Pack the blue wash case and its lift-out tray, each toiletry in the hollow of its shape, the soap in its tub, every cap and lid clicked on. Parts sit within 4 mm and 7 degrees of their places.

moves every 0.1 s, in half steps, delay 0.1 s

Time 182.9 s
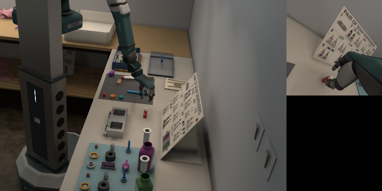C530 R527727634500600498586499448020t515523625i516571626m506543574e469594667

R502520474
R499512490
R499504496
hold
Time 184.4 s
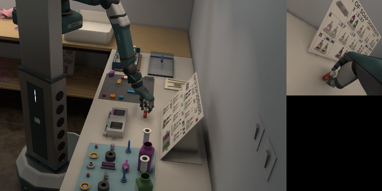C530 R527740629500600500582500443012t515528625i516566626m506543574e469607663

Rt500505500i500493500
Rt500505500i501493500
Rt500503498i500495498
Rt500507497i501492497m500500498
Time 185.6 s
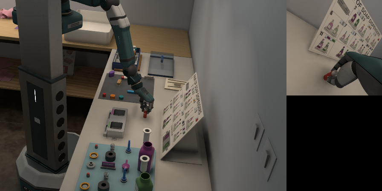C530 R527741628500600500582500443006t515531624i516561625m507544568e470609663

R500456500
R500446500m500500497
R498458501
R500478500
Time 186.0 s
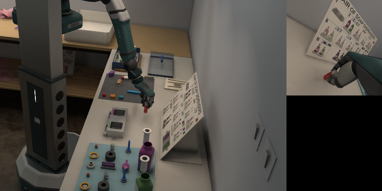C530 R527732628501600500582499443006t515531624i516561625m507544565e469602663

R500492500m500501499
R500498500
hold
hold
R498484513500498500500
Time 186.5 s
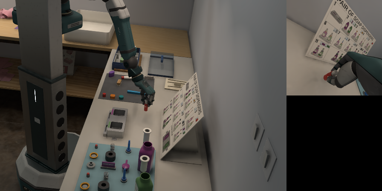C530 R527730628500600500582500443006t515531624i516561625m507545563e468599664

R493468531500496500500
R487452567500490500500
R479448601500486500500
R475464621500482500500
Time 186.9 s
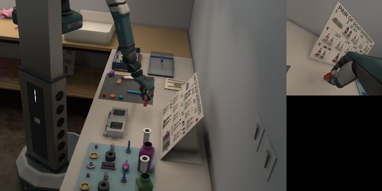C530 R525724636501600500584500446006t515531624i516561625m507545563e468591667

R473486630501478502500
R474498634501476502500
R474502634501476502500
R475500635503474501500
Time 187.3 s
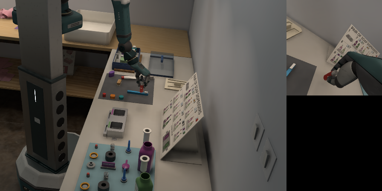C530 R519719662500600499592500460006t515531624i516561625m507545563e470582679

R473500636503472501500
R475500635502472499500
R475502635502470499500
R474502638501468502500
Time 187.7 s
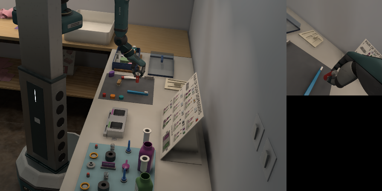C530 R513719689500600500598500479006t515531624i516561625m507545563e474579694

R474502638501466502500
R474502638500466500500
R474500638502464499500
R472500639503464501500
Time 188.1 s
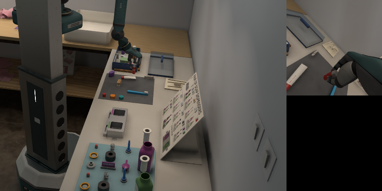C530 R508719717500600499600500503006t515531624i516561625m507545563e475579712

R472502640503464501500
R472502640502464499500
R472500639502464499500
R470500639501464502500
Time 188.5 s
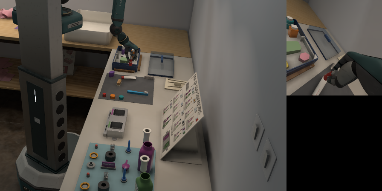C530 R502720745500600499596500529006t515531624i516561625m507545563e472579732

R468502640501466502500
R470502639502468499500
R470502639502468499500
R470510639500470500500
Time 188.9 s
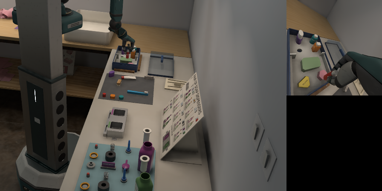C530 R496720773500600499585501552006t515531624i516561625m507545563e465579750

R469524637500472500500
R471546628502474499500
R472564613502478499500
R479564580500486500500
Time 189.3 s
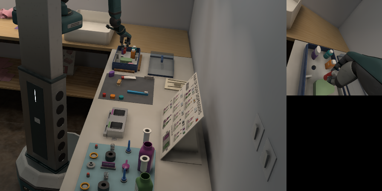C530 R490725800500600499572501569006t515532624i516561625m507545563e458586765

R488552548501492502500
R494530523
R496514508
R499504503502500499500
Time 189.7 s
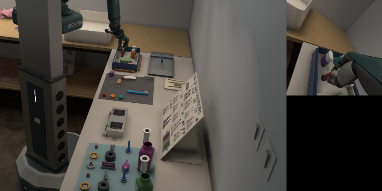C530 R488736811499600498567502574006t515532624i516561625m507545563e456598772

hold
hold
hold
hold
R497500499499498498500
